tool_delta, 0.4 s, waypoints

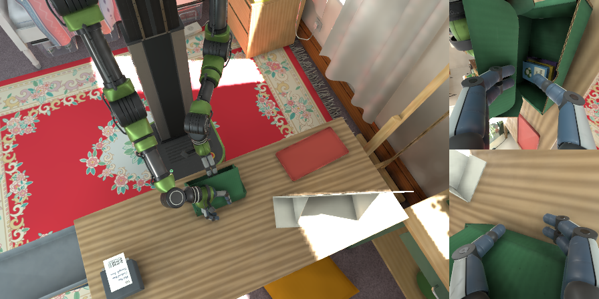R 6 1286 340, 56 81 -19, -70 33 -63, 60, tips 0 -39 145, 12 38 147, -12 37 146. L -38 1220 465, 29 66 -69, -26 75 61, 28, tips 0 23 145, 12 -23 146, -12 -23 146. Base. Camera 2198, 1 91 42, 100 -1 0

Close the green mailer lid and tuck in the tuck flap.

R496499501500501499501t500499501i500501500m500501500 L501519505502501500498t500500501i500500501m500500501 B500500500
